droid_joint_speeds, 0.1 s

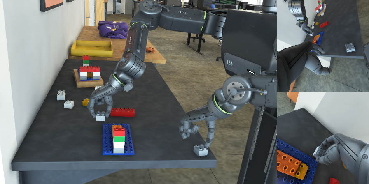R joints 98 22 -124 95 52 -62 105, 584 -96 59, 2 -1 -100, 97 -26 2, 27, tips 12 17 104, 20 57 106, 5 58 105, -8 33 50, -18 34 44. L joints 93 78 -112 138 74 -40 4, 366 183 101, 1 0 -100, -52 85 0, 52, tips 13 -7 104, 20 -72 105, 5 -72 105, -8 -33 56, -18 -33 50. Torso joints 715. Base. Camera 724 753 465, -29 -89 -35, -96 28 7

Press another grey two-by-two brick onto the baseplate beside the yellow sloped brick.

[-0.16, 0.04, -0.03, -0.05, -0.14, 0.13, 0.04, 0.84, 0.000, -0.011, 0.000, 0.000, 0.000, 0.000, 0.001, 0.013, 0.003, 0.000, 0.000, 0.000, 0.000, 0.000, 0.000, -0.13, -0.58, -0.22, 0.13, -0.13, 0.14, -0.37, 0.35, 0.000, 0.000, 0.000, 0.000, 0.000, 0.000, 0.000, 0.000, 0.000, 0.000, 0.000, 0.000, 0.000, 0.000, 0.000, -0.004, 0.000, 0.000, 0.00]
